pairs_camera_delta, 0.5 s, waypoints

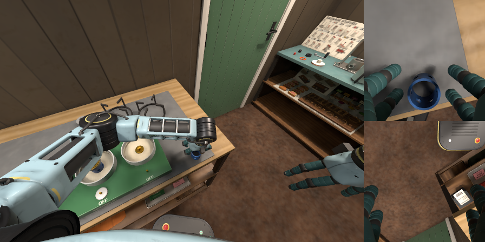R 370 169 369, 0 64 77, -99 -9 7, 112, tips 19 -66 131, 19 66 131, -19 66 131, -19 -66 131. L 63 124 622, -5 42 90, 98 -17 13, 58, tips 18 37 131, 19 -37 131, -19 -37 131, -19 37 131. Base. Camera 612, 0 -64 -77

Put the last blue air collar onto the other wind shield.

R: position x=+0 y=+0 z=+0 rotation rx=+0.2 ry=+0.2 rz=-0.1 index index_x=+0 index_y=+0 index_z=+0 middle middle_x=+0 middle_y=+0 middle_z=+0 ring ring_x=+0 ring_y=+0 ring_z=+0 | L: position x=+0 y=+6 z=+7 rotation rx=+0.6 ry=-0.5 rz=-0.1 grip=-7 thumb thumb_x=+0 thumb_y=-6 thumb_z=+0 index index_x=+0 index_y=+6 index_z=+0 middle middle_x=+0 middle_y=+6 middle_z=+0 ring ring_x=+0 ring_y=-6 ring_z=+0 | base forward=+0 left=-1 turn_left=+0.0
